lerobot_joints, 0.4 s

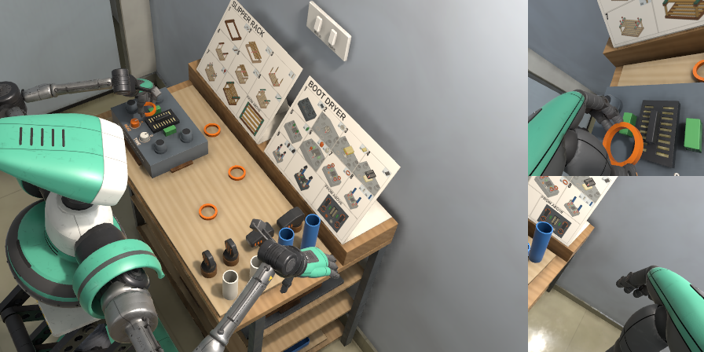R joints 57 106 -21 115 100 -74 20, 431 -412 1105, 0 0 -100, 100 0 0, 96, tips 15 -12 123, 21 106 124, 4 106 125, -13 107 122, -28 104 102. L joints 133 103 -121 126 52 -79 67, 434 455 915, 0 -1 -100, -77 -64 0, 50, tips 15 -13 124, 24 -78 125, 6 -78 125, -10 -42 56, -22 -42 51. Torso joints 202. Base. Camera -104 -943 2378, 38 51 -77, 84 -54 5
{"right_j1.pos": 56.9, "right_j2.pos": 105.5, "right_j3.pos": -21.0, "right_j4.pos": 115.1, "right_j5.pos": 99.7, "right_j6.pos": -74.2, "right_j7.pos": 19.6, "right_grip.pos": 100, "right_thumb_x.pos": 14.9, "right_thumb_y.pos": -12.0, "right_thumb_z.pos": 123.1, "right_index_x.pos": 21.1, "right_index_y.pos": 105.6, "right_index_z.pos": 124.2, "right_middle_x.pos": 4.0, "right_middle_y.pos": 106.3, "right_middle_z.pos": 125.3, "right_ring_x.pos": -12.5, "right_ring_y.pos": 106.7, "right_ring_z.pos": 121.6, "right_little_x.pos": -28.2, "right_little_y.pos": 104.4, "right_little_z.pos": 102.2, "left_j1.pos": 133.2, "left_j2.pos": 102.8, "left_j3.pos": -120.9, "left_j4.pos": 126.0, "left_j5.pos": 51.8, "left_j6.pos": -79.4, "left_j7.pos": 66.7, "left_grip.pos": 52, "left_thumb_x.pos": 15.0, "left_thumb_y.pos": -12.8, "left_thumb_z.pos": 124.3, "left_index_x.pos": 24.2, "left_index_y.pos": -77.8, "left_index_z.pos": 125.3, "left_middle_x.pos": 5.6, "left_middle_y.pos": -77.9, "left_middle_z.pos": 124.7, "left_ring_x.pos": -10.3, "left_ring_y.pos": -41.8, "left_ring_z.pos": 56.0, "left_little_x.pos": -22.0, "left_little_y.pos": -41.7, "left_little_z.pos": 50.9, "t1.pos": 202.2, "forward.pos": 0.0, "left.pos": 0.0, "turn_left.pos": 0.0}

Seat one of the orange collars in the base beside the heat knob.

{"right_j1.pos": 56.9, "right_j2.pos": 105.5, "right_j3.pos": -20.7, "right_j4.pos": 115.0, "right_j5.pos": 99.7, "right_j6.pos": -74.4, "right_j7.pos": 19.6, "right_grip.pos": 100, "right_thumb_x.pos": 14.9, "right_thumb_y.pos": -12.0, "right_thumb_z.pos": 123.1, "right_index_x.pos": 21.1, "right_index_y.pos": 105.6, "right_index_z.pos": 124.3, "right_middle_x.pos": 3.9, "right_middle_y.pos": 106.3, "right_middle_z.pos": 125.3, "right_ring_x.pos": -12.6, "right_ring_y.pos": 106.7, "right_ring_z.pos": 121.6, "right_little_x.pos": -28.2, "right_little_y.pos": 104.3, "right_little_z.pos": 102.2, "left_j1.pos": 132.0, "left_j2.pos": 111.6, "left_j3.pos": -117.3, "left_j4.pos": 118.8, "left_j5.pos": 53.0, "left_j6.pos": -73.5, "left_j7.pos": 51.7, "left_grip.pos": 37, "left_thumb_x.pos": 16.2, "left_thumb_y.pos": -35.5, "left_thumb_z.pos": 120.4, "left_index_x.pos": 23.0, "left_index_y.pos": -65.2, "left_index_z.pos": 123.5, "left_middle_x.pos": 5.5, "left_middle_y.pos": -66.6, "left_middle_z.pos": 122.1, "left_ring_x.pos": -10.5, "left_ring_y.pos": -42.0, "left_ring_z.pos": 55.9, "left_little_x.pos": -21.4, "left_little_y.pos": -41.8, "left_little_z.pos": 51.3, "t1.pos": 201.1, "forward.pos": -0.1, "left.pos": 0.0, "turn_left.pos": 0.0}
